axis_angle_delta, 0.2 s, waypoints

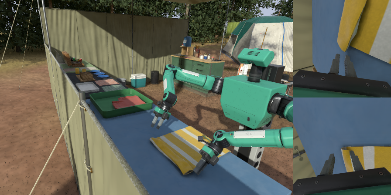R 685 -221 92, 50 0 -87, -87 0 -50, 41. L 689 162 34, 77 2 -64, -64 1 -77, 14. Base. Camera 1278 626 670, -49 -80 -34, -86 51 3

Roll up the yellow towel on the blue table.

right position: 0.1 0.0 0.0; rotation: 0.20 0.98 0.01 0.1; gripper: 4.5
left position: 0.0 0.0 0.1; rotation: -0.02 1.00 0.00 0.6; gripper: 1.9
base: 0.0 0.0 0.0
